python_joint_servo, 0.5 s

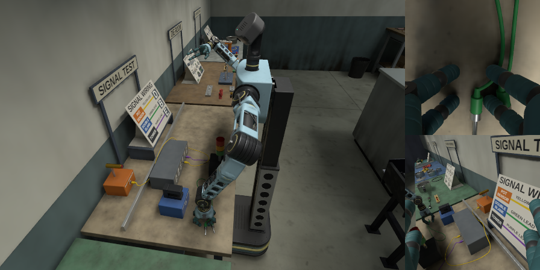R joints -4 60 44 100 -43 90 -128, 398 -366 543, 37 91 -16, 89 -40 -21, 112, tips 19 -66 131, 19 66 131, -19 66 131, -19 -66 131. L joints 52 93 -115 99 93 -26 9, 218 480 18, 3 -13 -99, -98 -18 0, 25, tips 19 21 131, 19 -21 131, -19 -22 131, -19 20 131. Torso joints 894. Base. Camera 98 1082 973, 15 -79 -59, -98 -17 -3
right.servo_j([-0.067, 1.043, 0.764, 1.745, -0.750, 1.571, -2.238])
right.gripper.move(0.112)
right.move_thumb(0.019, -0.066, 0.131)
right.move_index(0.019, 0.066, 0.131)
right.move_middle(-0.019, 0.066, 0.131)
right.move_ring(-0.019, -0.066, 0.131)
left.servo_j([0.909, 1.630, -2.003, 1.726, 1.632, -0.449, 0.149])
left.gripper.move(0.025)
left.move_thumb(0.019, 0.021, 0.131)
left.move_index(0.019, -0.021, 0.131)
left.move_middle(-0.019, -0.022, 0.131)
left.move_ring(-0.019, 0.020, 0.131)
torso.move(0.894)
base.move(0.000, 0.000, 0.000)

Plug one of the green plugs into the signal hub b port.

right.servo_j([-0.067, 1.044, 0.763, 1.746, -0.750, 1.570, -2.238])
left.servo_j([0.908, 1.626, -2.004, 1.721, 1.644, -0.449, 0.139])
left.gripper.move(0.015)
left.move_thumb(0.019, 0.016, 0.131)
left.move_index(0.019, -0.016, 0.131)
left.move_middle(-0.019, -0.016, 0.131)
left.move_ring(-0.019, 0.016, 0.131)
